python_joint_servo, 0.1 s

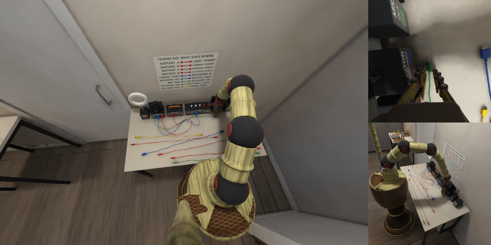R joints 16 47 35 67 -3 30 80, 649 -184 36, 0 -2 -100, -100 7 0, 20. Torso joints 378. Base. Head -6 61. Camera 46 182 1051, 48 -5 -88, -11 -99 0
arm.servo_j([0.280, 0.820, 0.614, 1.170, -0.045, 0.525, 1.394])
arm.gripper.move(0.020)
torso.move(0.378)
base.move(0.000, 0.000, 0.000)
head.move(-0.109, 1.065)

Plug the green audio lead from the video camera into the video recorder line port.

arm.servo_j([0.280, 0.849, 0.614, 1.152, -0.045, 0.515, 1.400])
